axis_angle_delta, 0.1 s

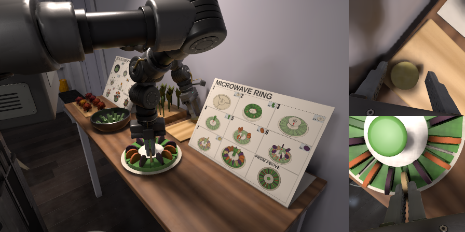R 373 -104 75, 0 0 -100, 95 -30 0, 6. L 693 133 57, 24 -28 -93, -77 -64 0, 60. Base. Camera 206 -695 497, 37 83 -43, 91 -42 -4

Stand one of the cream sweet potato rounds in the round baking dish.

right position: 0.2 0.3 -0.9; gripper: 0.6
left position: -0.1 0.1 -0.7
base: 0.0 0.0 0.0
